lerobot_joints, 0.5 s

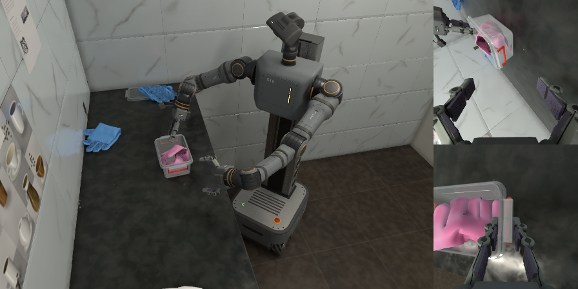R joints 12 59 128 50 -97 75, 494 -345 78, 49 -9 -87, -63 -72 -28, 23. L joints 61 -8 45 60 -95 -7, 651 -65 121, -5 -90 -44, 41 38 -83, 106. Torso joints 613. Camera 1390 459 1050, -64 -40 -65, -53 85 1
{"right_j1.pos": 12.3, "right_j2.pos": 58.8, "right_j3.pos": 127.8, "right_j4.pos": 50.4, "right_j5.pos": -96.7, "right_j6.pos": 74.7, "right_grip.pos": 22, "left_j1.pos": 61.4, "left_j2.pos": -8.0, "left_j3.pos": 44.9, "left_j4.pos": 60.2, "left_j5.pos": -94.6, "left_j6.pos": -7.2, "left_grip.pos": 100, "t1.pos": 612.9}

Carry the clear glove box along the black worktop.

{"right_j1.pos": 12.1, "right_j2.pos": 58.7, "right_j3.pos": 127.7, "right_j4.pos": 50.3, "right_j5.pos": -96.6, "right_j6.pos": 74.6, "right_grip.pos": 0, "left_j1.pos": 64.0, "left_j2.pos": -14.2, "left_j3.pos": 39.7, "left_j4.pos": 57.4, "left_j5.pos": -93.3, "left_j6.pos": -2.2, "left_grip.pos": 100, "t1.pos": 612.8}
